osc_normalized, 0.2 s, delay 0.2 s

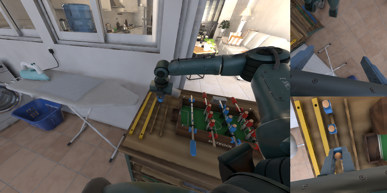R 512 -291 100, 19 -16 -97, -64 -76 0, 16. L 267 232 394, 0 0 -100, 0 100 0, 110. Base. Head -22 38. Camera 110 -32 483, 73 -30 -61, -37 -93 0

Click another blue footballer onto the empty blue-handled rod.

[-0.245, -0.120, 0.045, 0.000, 0.000, 0.000, 1.00, 0.000, 0.000, 0.000, 0.000, 0.000, 0.000, -1.00, 0.000, 0.000, 0.000, 0.000, 0.000]
